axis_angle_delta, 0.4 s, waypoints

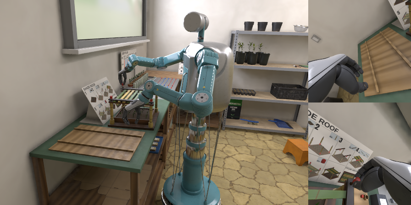R 572 -301 1047, 1 0 -100, 79 -62 1, 10, tips 15 36 125, 22 62 126, 4 60 125. L 441 330 982, 0 0 -100, -99 -17 0, 28, tips 15 -25 124, 21 -68 125, 4 -68 125. Base. Camera 342 1407 1456, -2 -95 -32, -100 1 3

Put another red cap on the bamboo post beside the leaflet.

right position: -0.1 0.0 -0.4; rotation: 0.50 -0.86 0.01 3.5; gripper: 0.0; thumb: 0.0 0.8 -0.3; index: 0.0 -0.3 -0.1; middle: 0.0 -0.4 -0.1
left gripper: 2.8; thumb: 0.0 0.0 0.0; index: 0.0 0.0 0.0; middle: 0.0 0.0 0.0
